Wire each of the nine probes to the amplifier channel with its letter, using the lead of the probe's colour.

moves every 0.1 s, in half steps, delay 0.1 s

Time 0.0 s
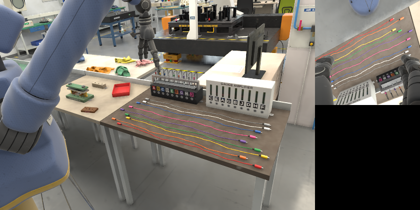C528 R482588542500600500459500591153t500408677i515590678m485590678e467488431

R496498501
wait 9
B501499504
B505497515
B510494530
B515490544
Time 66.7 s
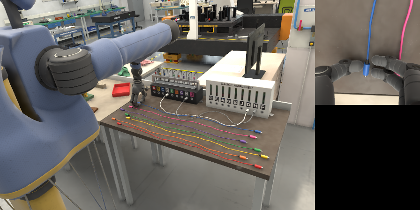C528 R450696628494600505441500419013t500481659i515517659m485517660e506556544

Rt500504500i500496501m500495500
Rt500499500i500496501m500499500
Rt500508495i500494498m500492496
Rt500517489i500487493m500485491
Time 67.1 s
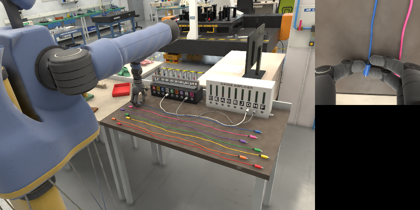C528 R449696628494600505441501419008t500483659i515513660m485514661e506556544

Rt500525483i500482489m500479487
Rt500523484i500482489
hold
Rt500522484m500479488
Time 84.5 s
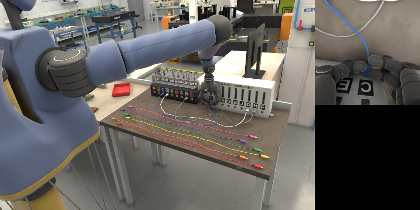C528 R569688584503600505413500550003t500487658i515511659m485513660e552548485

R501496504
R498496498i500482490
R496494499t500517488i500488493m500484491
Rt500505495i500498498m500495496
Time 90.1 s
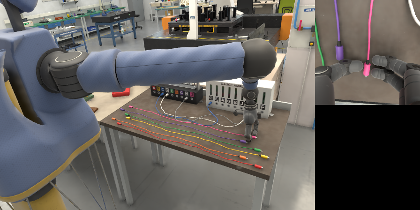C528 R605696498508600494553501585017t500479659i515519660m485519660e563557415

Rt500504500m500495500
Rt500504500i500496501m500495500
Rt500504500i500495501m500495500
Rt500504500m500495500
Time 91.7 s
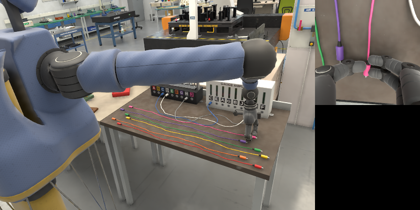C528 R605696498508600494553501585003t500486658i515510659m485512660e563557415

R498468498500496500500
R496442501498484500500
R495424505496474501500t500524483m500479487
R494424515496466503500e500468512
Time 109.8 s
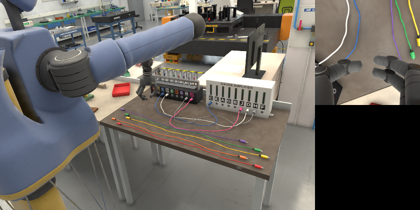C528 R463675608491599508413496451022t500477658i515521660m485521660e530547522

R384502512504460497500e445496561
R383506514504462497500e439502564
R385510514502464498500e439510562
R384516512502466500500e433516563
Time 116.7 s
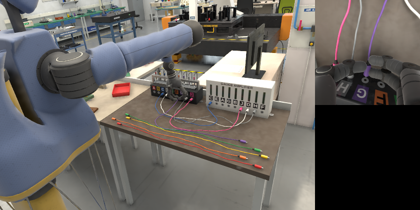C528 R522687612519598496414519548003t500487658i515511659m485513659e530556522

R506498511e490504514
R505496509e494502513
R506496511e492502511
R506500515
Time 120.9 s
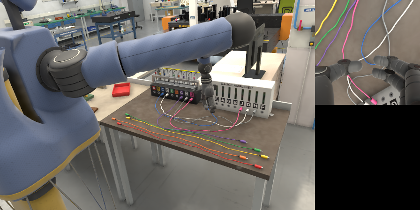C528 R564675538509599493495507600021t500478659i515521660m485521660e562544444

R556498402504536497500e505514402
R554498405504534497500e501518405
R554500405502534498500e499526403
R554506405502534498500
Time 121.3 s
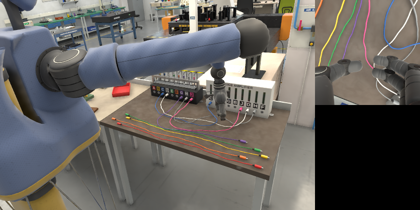C528 R577676518509599494521504598021t500478659i515521660m485521660e563547422

R554510406501534496500
R554516405501532496500
R551518409503530495500
R543520422502524498500
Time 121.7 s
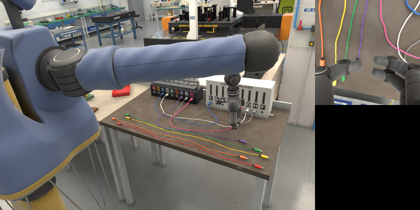C528 R589679498509599493544502590021t500478659i515521660m485521660e561553404

R528516445500518498500e493510467
R514508472500510498500e496500485
Re499504496
hold
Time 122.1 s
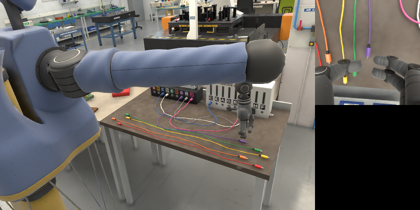C528 R595683488509599493554501584021t500478659i515521660m485521660e560554398

hold
hold
R489514506t500502500
R481532511502498502500t500504499i500498499m500498499
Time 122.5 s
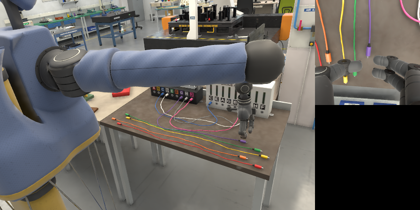C528 R595682488510599493554501584021t500478659i515521660m485521660e560554399

R476550516t500502500i500498500m500498500
R478554516502498502500t500503499i500498499m500498499e506516525
R483548511t500505497i500496498m500496498e505512521
R492530503t500499501i500499501m500500501
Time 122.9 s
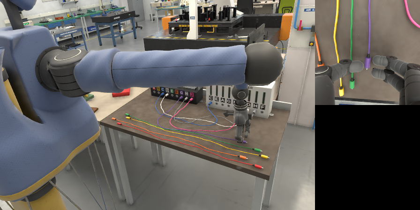C528 R590694491508599494553501585016t500481658i515519659m485519659e561557404

R494512499i500500501
R496500499t500496502
Ri500502502
Rt500504500i500498502m500496500
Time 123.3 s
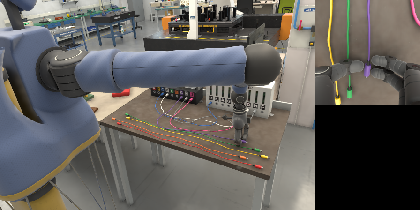C528 R590696491508599494553500585016t500480658i515518659m485519660e561558404

Ri500497502m500495500
Rm500495500
Rt500504500i500497501m500495500
Rt500499500i500497501m500500499
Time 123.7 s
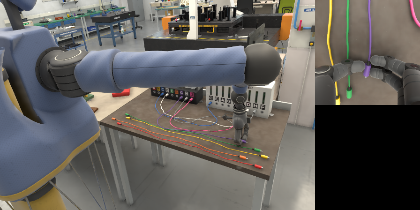C528 R590696492508600495553500585009t500484658i515515659m485515660e561558404

Rt500498500i500496501m500500499
hold
Ri500496501
Rt500505498i500499499m500497498
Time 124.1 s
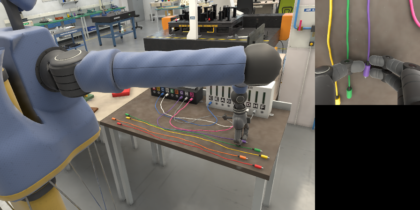C528 R590696491508600495553500585009t500482658i515511659m485515660e561558404

Rt500514493i500492496m500489495
Rt500522486i500485491m500482490
Rt500523485i500483490m500481489
Ri500482490m500481489
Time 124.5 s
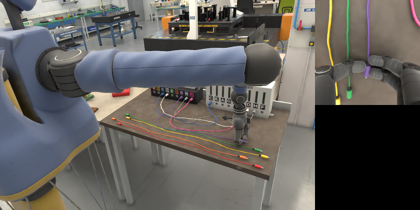C528 R590696491508600495553500585003t500486657i515511658m485513659e561558404

hold
hold
R498486498500498500500t500522485m500480489
R498470498500496500500
R496444501500486500500
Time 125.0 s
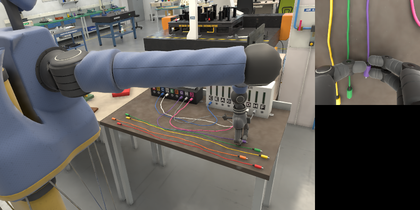C528 R590696491508600495552500585003t500487657i515510658m485513659e561558404

R495424505500474500500t500520487i500483491m500482490
R495424517500466500500t500517489i500486493m500484492
R495438531498462500500t500519487i500484491m500482490e502474516
R495460547498462500500t500522485i500482489m500480489
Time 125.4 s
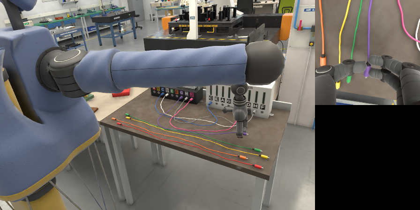C528 R589681494509600497534500594003t500487658i515511659m485513660e560553400

R495478559500462498500t500523483i500481488m500479488
R494490564500462498500
R494494566500460500500
R494494568500462500500i500481488
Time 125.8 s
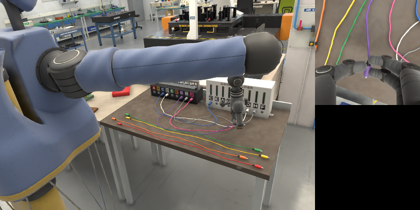C528 R589678506510599499507500600003t500487658i515510659m485513660e562550411

R492496568500462500500
R492496568500462500500e506490564
R494496568502462500500
R494494568502460498500
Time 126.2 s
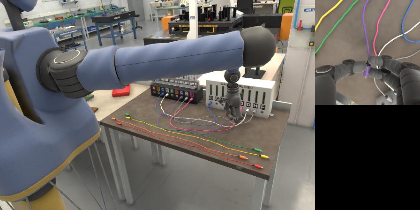C528 R588678521509600501478501598003t500487658i515510659m485513660e563548423

R494496568502460498500t500522484i500482489m500480488
R494496568500462500500
R494496568500462500500t500523483i500481488m500479487
R495494570502462500500e498492565
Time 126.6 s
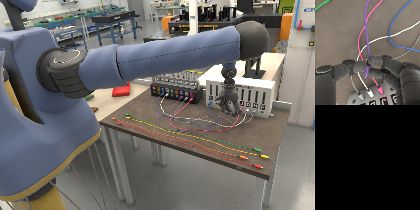C528 R587678535508600504451500587003t500487658i515510659m485513660e563547436

R494494568502462500500
R496494565502462498500
R498502565500462498500t500521485i500482490m500481489
R505516560500464500500
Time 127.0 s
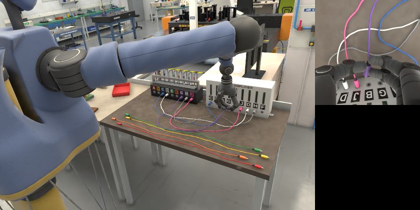C528 R587678550507600507429500570003t500487658i515510659m485513660e562545449

R511532557502466500500t500518488i500485492m500483491
R513542543502474500500
R513538528502482498500t500520486i500483490m500482490
R506522513502490498500t500523484i500481489m500480488
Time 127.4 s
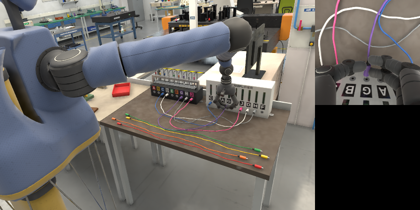C528 R589684560505600508416500554003t500486658i515510660m485513660e561548459

R501506504t500524483i500480488m500479487
Rt500523484i500481489m500480488
Rt500520486i500484490m500482490
Rt500518488i500486492m500484491
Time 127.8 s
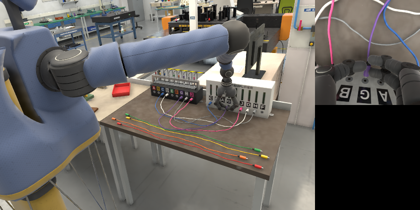C528 R590687562505600509414500550002t500487659i515510660m485513660e560550461

hold
R503498506496500503500e493500531
R508500513492500503500e489506548
R507498517e491518544
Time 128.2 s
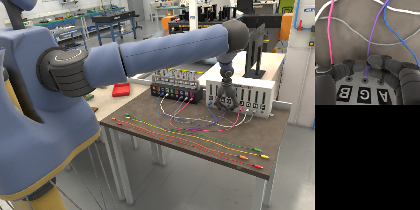C528 R591688563504600507413500550003t500486659i515510660m485513660e559550466

R504498514e496520523
R505496509e497526517
R507496509500500500500t500519487i500485491m500483490e497528517
R511496517t500521485i500483489m500481489
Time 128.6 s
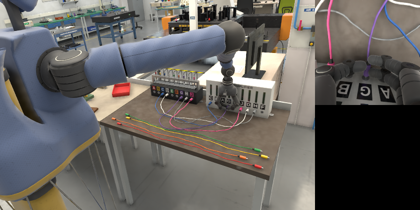C528 R593688565503600505414500550003t500487659i515510660m485513660e559553468

R511498519t500523483i500481488m500479487
R509496517t500524482m500478487
hold
hold
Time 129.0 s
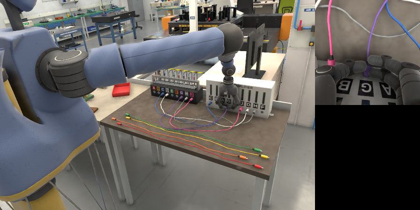C528 R594688567503600505413500550002t500487659i515510660m485513660e558554470

R501496504
R498496498
R496496499t500518488i500487492m500484491
R496494499t500505495i500498497m500495496
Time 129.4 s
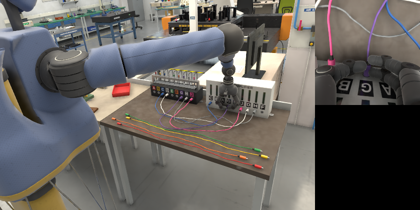C528 R594688567503600505413500550002t500487659i515510660m485513660e559554469

R496494501t500496499i500506500m500503499
Rt500495499i500508500m500504499
Rt500495500i500507501m500504500
Rt500496501
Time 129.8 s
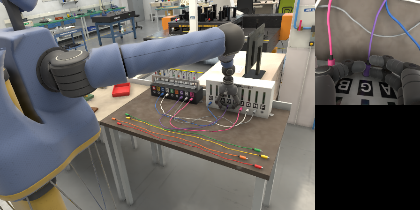C528 R594688567503600505414500550010t500483658i515515660m485516660e559554469

R496492499t500496500i500504500m500504500
R495476495500502500500t500496500i500504500m500504500
R492456487500506500500t500497500i500503500
R489438465500518500500
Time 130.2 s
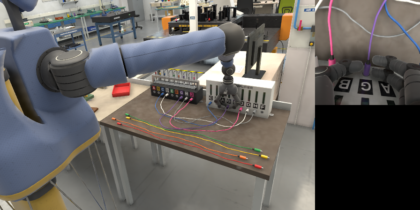C528 R593685566503600505414500551020t500478658i515520660m485520660e559552466

R485432444500528500500e512470433
R493450428502534500500
R501476427500536500500
R506494424500538500500
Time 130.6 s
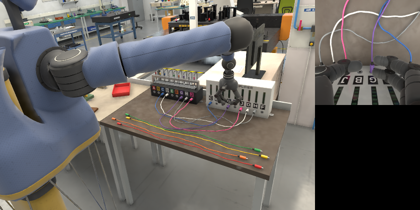C528 R592674554505600506426500568021t500477658i515521660m485521660e562547450

R509498426500540500500
R507500426500540500500
R507500426500538500500e503510441
R506498424500538498500e501506441
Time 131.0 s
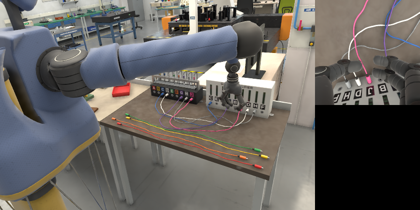C528 R594674539507600504449500586021t500477658i515521660m485521660e563549435

R508498424500538498500e500506445
R509498426500538500500
R509500428500536500500
R509502426500538498500
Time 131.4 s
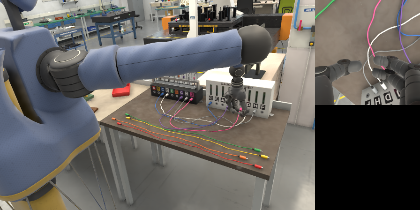C528 R597675522509600502475500597021t500477658i515521660m485521660e563550421

R509500426500538498500
R509500426498538500500
R509500426498538500500
R511500425500538498500
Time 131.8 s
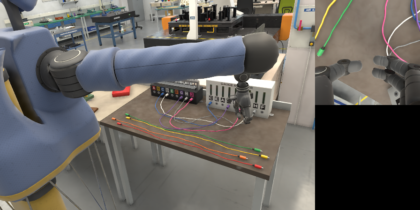C528 R599675507510600500503500600021t500477658i515521660m485521660e562553408

R511500425500538498500e490506449
R510502420500538498500
R511508413498538498500
R511518405498536500500
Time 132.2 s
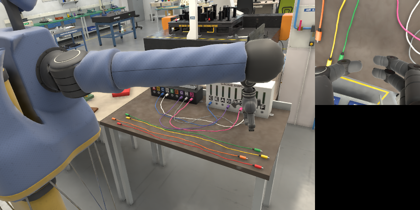C528 R602676490511599497530500595021t500477658i515521660m485521660e559555395

R511522401498534500500
R507520416500526498500
R505516441500518498500
R501508469
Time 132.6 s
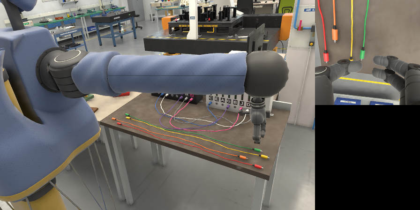C528 R605681471510599494551500586022t500477658i515521660m485521660e555558383

R498500490
hold
hold
R489512506498502502500t500501500
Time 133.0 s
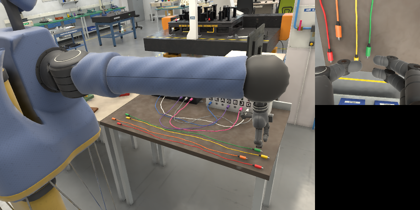C528 R605682469510599493552500585022t500477658i515521660m485521660e555558382

R482532513497502505500t500504499i500498499m500498499e512500541
R478548518495500507500t500502500i500498500m500498500
R478552518495498507500t500504499i500497499m500497499
R483546509t500507497i500494498m500495498
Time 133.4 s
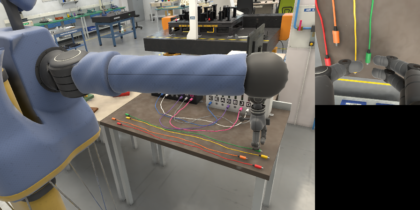C528 R602690471506599491553505585018t500480658i515520660m485520659e558559391

R492528501t500509496i500493497m500493497
R496510499t500497502i500501501m500501501
Rt500494503
Rt500493504m500504503
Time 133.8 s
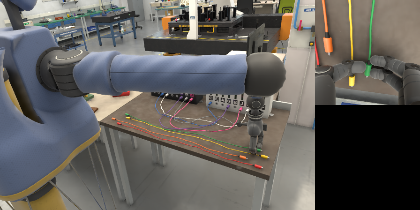C528 R601696472505599490552506585010t500484657i515515658m485516658e558560392

R498498500t500503501i500498502m500497501
Rt500506500
Ri500497502m500495500
Rt500505500i500496501m500495500
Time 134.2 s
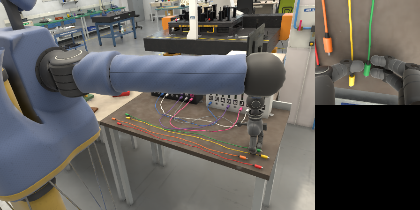C528 R601696472505599490552506585009t500484659i515515659m485516660e558560393

Rt500499500i500496501m500499500
Rt500504497i500497499m500496498
Rt500514491i500489494m500488493
Rt500522485i500483490m500481489
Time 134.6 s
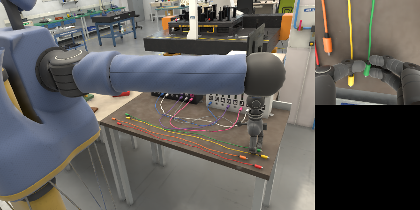C528 R601696472505599490552506585006t500485659i515512660m485514660e558560392

Rt500523484i500482489m500480488
Ri500482489m500480488
R496498499t500523483
hold
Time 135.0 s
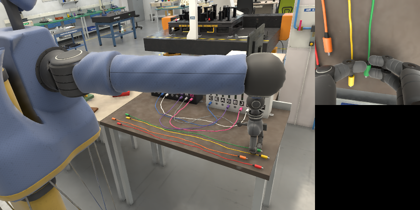C528 R601696472505599490552506585003t500487658i515511659m485513660e558560392

hold
R496486499
R496468499500496500500
R496444503502486500500
